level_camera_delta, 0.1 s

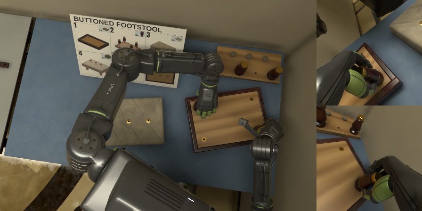R 406 1150 112, 0 100 0, 76 0 65, 36, tips 15 23 124, 21 73 125, 4 74 125, -12 68 122, -28 70 109. L 166 1153 212, 0 100 0, 6 0 100, 37, tips 15 -22 124, 21 -74 125, 4 -74 125, -12 -68 122, -28 -70 109. Base. Camera 1236, 0 98 18, 100 0 0

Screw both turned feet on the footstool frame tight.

R501499501501556498485t502515497i499491498m500495499r500500500l500499500 L499500499500555500485t501484496i500510498m500505499r500500500l500500500 B500500500
